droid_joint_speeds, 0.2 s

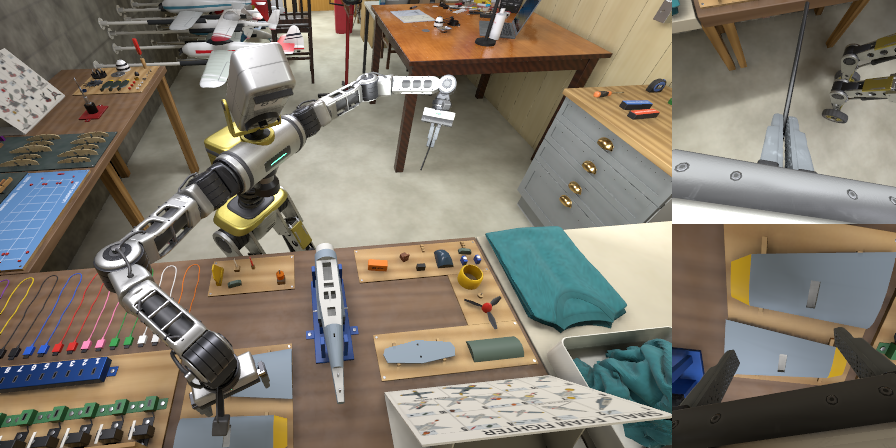R joints 124 74 -124 74 99 -91 28, 424 -536 119, 0 0 -100, -51 -86 0, 110. L joints 118 74 -112 61 127 -99 -89, 433 482 176, 10 -53 -84, -98 -18 0, 5. Torso joints 374. Base. Camera 706 -600 851, -37 58 -72, 84 54 0

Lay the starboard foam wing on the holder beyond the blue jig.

[-0.30, 0.00, 0.05, -0.85, 0.06, 0.10, -0.22, 0.00, 0.00, 0.00, 0.00, 0.00, 0.00, 0.00, 0.00, 1.00, 0.000, 0.000, 0.000, 0.00]
